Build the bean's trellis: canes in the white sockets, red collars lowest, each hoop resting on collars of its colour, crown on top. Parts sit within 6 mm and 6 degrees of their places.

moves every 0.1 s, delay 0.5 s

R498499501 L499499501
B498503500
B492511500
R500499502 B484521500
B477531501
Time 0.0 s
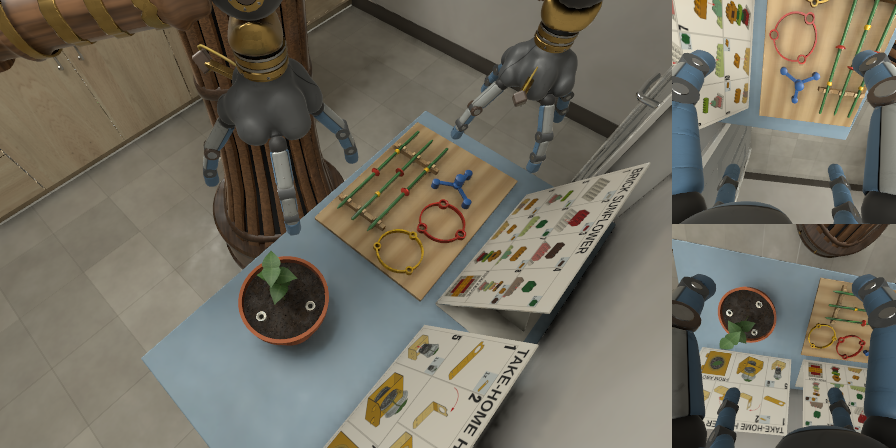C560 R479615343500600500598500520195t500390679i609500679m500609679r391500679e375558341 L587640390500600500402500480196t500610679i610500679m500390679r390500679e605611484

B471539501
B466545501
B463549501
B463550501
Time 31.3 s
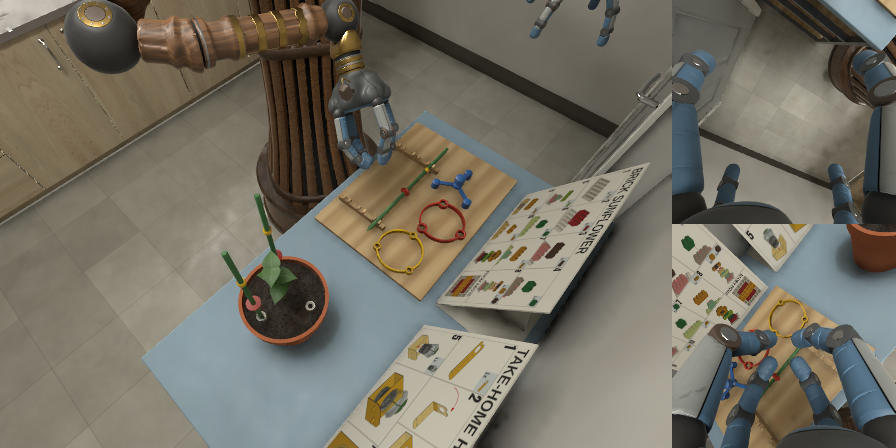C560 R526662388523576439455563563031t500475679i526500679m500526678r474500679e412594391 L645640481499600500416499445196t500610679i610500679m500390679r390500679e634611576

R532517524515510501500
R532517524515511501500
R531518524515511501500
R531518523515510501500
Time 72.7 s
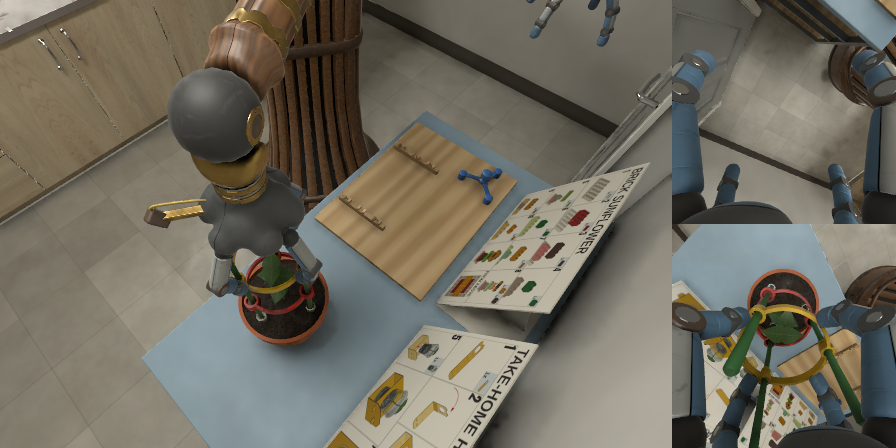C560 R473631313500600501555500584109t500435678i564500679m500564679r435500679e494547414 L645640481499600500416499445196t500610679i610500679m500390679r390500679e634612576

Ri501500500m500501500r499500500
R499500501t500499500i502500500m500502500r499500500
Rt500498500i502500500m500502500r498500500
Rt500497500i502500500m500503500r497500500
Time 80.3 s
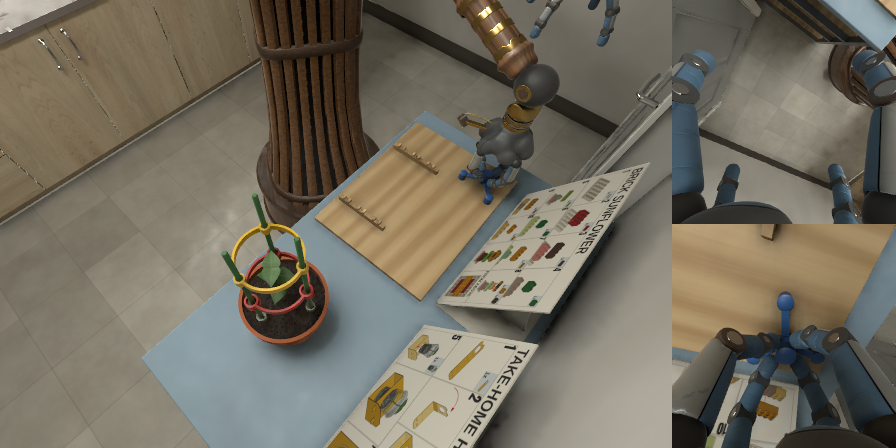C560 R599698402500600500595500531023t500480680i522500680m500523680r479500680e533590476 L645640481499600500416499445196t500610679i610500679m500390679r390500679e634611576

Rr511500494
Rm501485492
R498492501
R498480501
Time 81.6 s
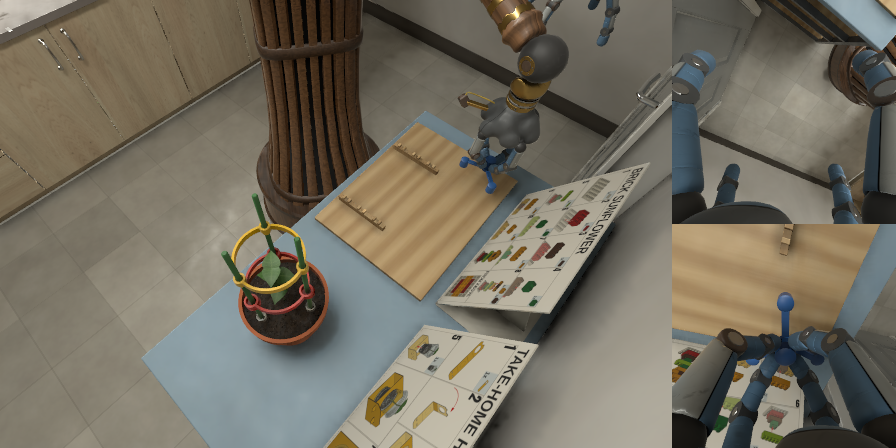C560 R591676397501600500597500526020t500482678i521500679m500521679r481500678e536575482 L645640482499600500416499445196t500610679i610500679m500390679r390500679e634611576

R464466476500508500500
R463467476500508501500
R464467476500508501500
R464467476500508500500t500510495i486499493m502485492r510500495
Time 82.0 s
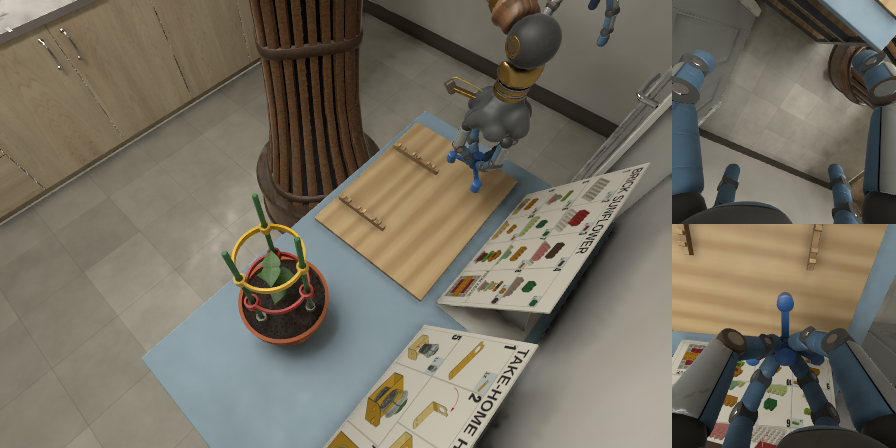C560 R574660385500600500599500512020t500482678i521500679m500521679r481500678e536565480 L645640481499600500416499445196t500610679i610500679m500390679r390500679e634611576

R463467476500508500500
R464467476500508501500
R464467476500508501500i485500492
R465467476500508500500
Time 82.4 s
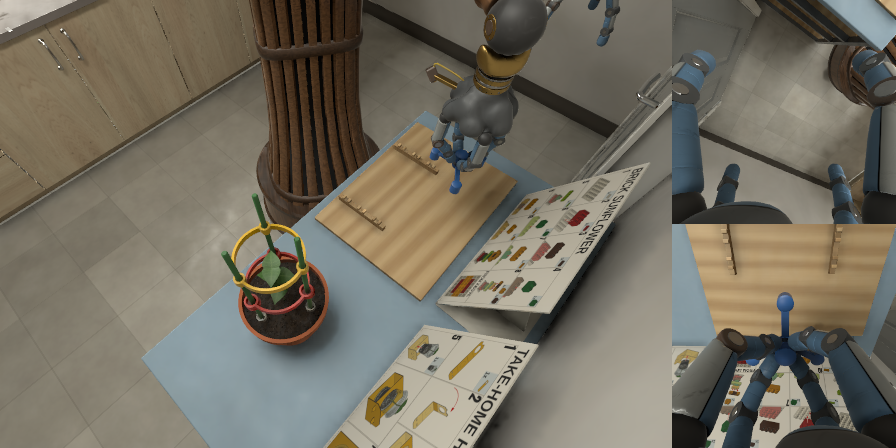C560 R560647375500600500600500501020t500482678i521500679m500521679r481500678e535556475 L645640481499600500416499445196t500610679i610500679m500390679r390500679e634611576

R464467477500508500500e489484477
R463467476500508501500e487483476
R464467477500507500500
R464467476500507500500
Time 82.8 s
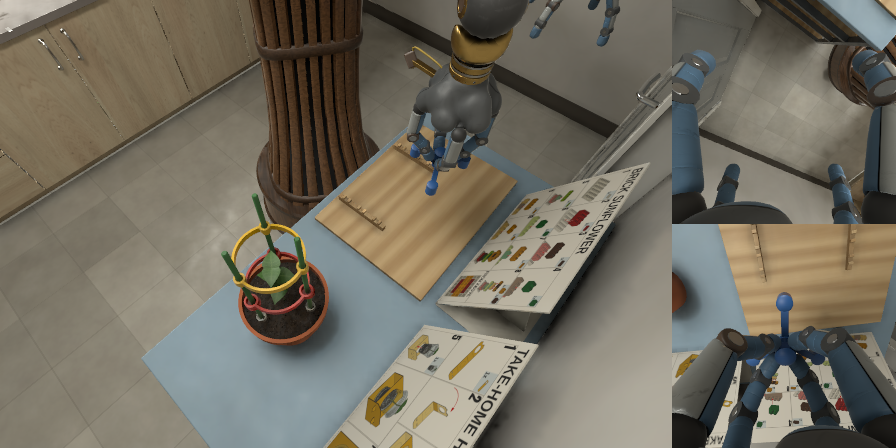C560 R545633364500600500599500489020t500481679i521500679m500521679r481500678e531549467 L645640481499600500416499445196t500610679i610500679m500390679r390500679e634611576

R464467476500508500500
R464467476500508500500
R464467477500508500500
R463467476500508500500
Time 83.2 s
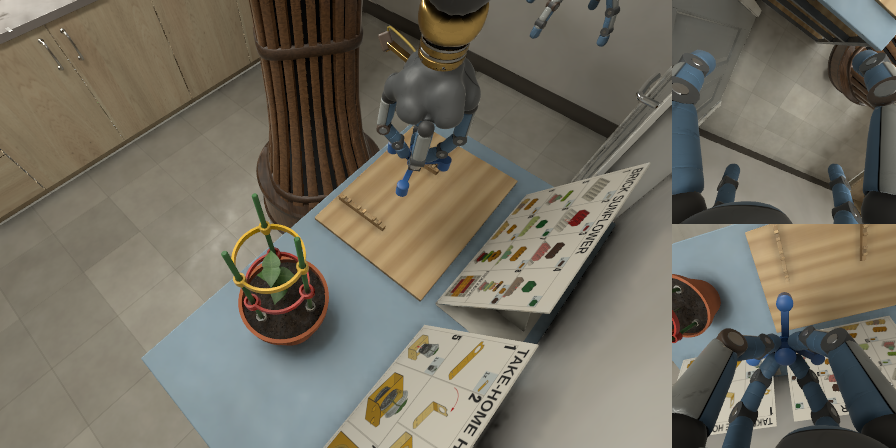C560 R530619353500600500597500477020t500481679i521500679m500521679r481500678e526541458 L645640481499600500416499445196t500610679i610500679m500390679r390500679e634612576

R462470476500508500500
R461472475500508500500
R460476473499508500500
R458483472499508500500
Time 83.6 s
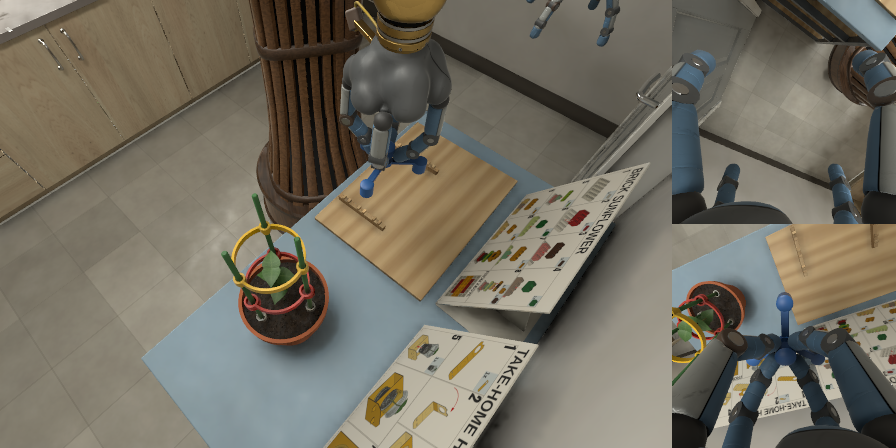C560 R512603341500600500593500464020t500481679i521500679m500521679r481500678e519535447 L645640481499600500416499445196t500610679i610500679m500390679r390500679e634612576

R457491471500507500500m502485492r509499495
R457499472500506500500
R460505474500504500500
R468507479
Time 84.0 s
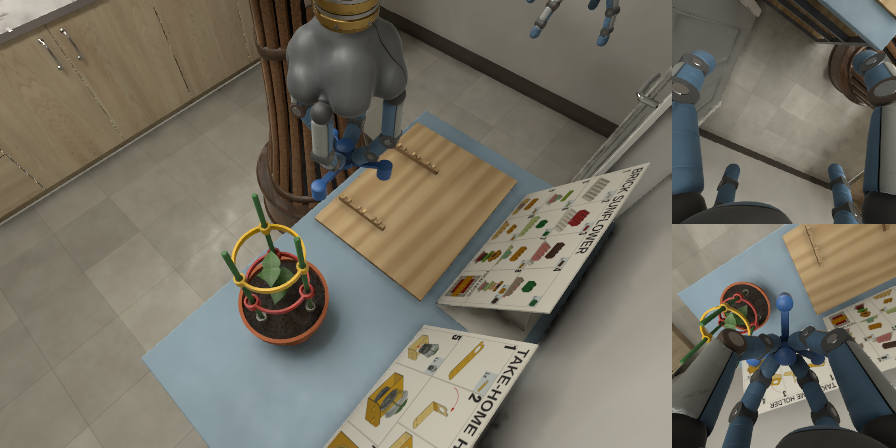C560 R495591329500600500588500453020t500481679i521500679m500521679r481500678e509531434 L645640481499600500416499445196t500610679i610500679m500390679r390500679e634612576

R476507485
R485505492t500511494m503485492
R492502497
R497501500
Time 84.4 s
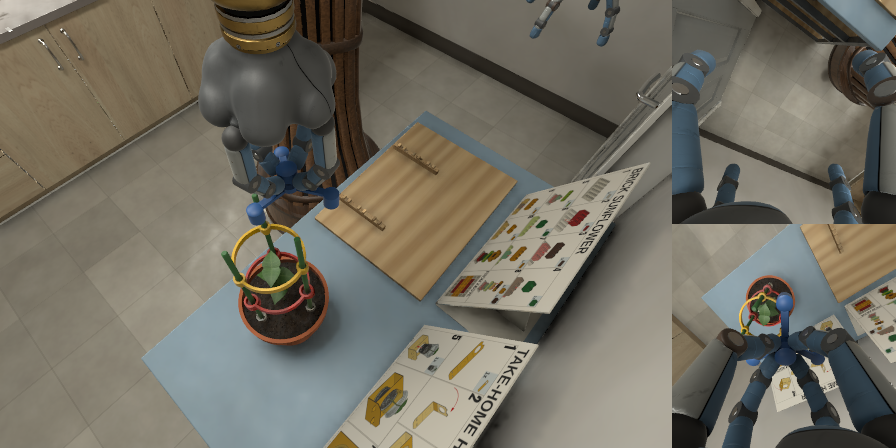C560 R478592317499600501584501446020t500481679i521500679m500521679r481500678e496533420 L645640481499600500416499445196t500610679i610500679m500390679r390500679e634612576

R498500501499500500500r509499496
hold
hold
R497503501500501499500
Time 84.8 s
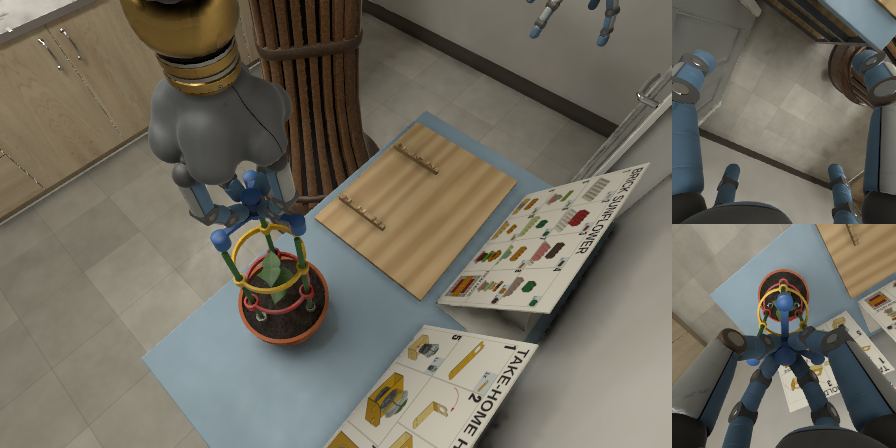C560 R473594313500600501584501446020t500481679i521500679m501521679r481500678e491534415 L645640481499600500416499445196t500610679i610500679m500390679r390500679e634612576

R496507500500502499500
R497509500
R498509501500501500500
R499508501500501500500
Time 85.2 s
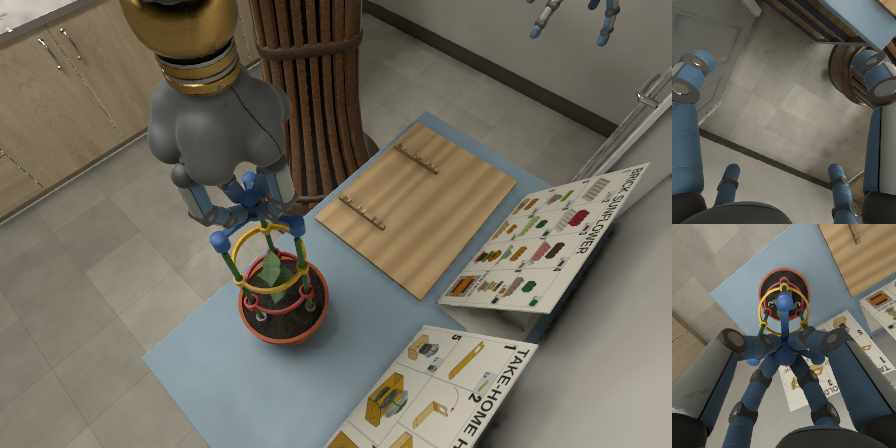C560 R473594313500600500584500446020t500481679i521500679m501521679r481500678e491535415 L645640481499600500416499445196t500610679i610500679m500390679r390500679e634612576

R499507501
R499509501
R499510501
hold
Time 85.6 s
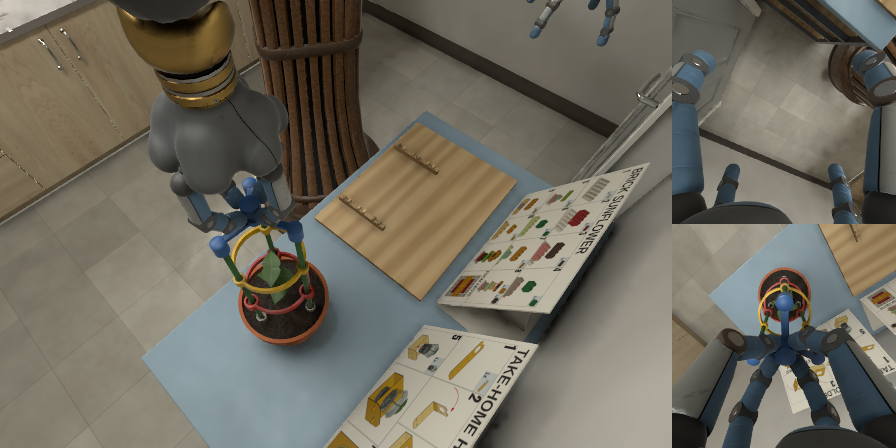C560 R472598312500600500583500444020t500481679i521500679m501521679r481500678e491536415 L645640481499600500416499445196t500610679i610500679m500390679r390500679e634612576

R498501501
hold
hold
Rt500509495i488501494m502488494r506499497
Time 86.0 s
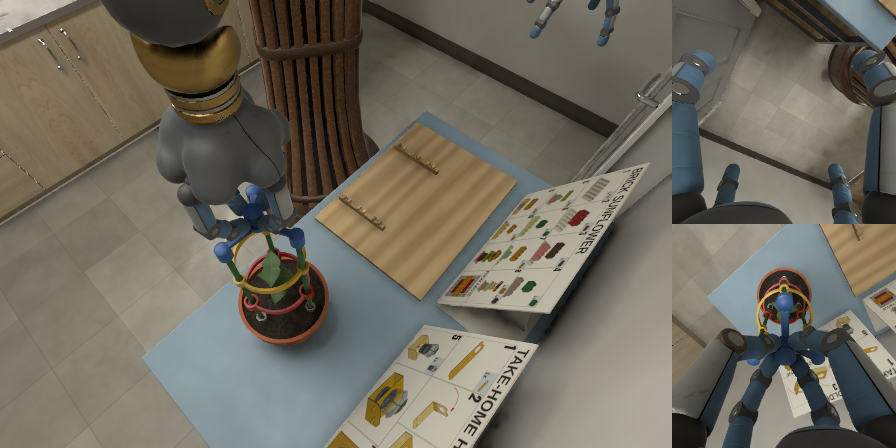C560 R472602312500600500583500444020t500481679i521500679m501521679r481500678e492538415 L645640481499600500416499445196t500610679i610500679m500390679r390500679e634612576

Rt500503498i496500498m501496498r502500499
Rt500499500i501500500m500501500r499500500
Rt500499500i501500500m500501500r499500500
Rt500498500i502500500m500502500r498500500
Rt500498500i502500500m500502500r498500500
Rt500493500i505500500m500505500r494500500
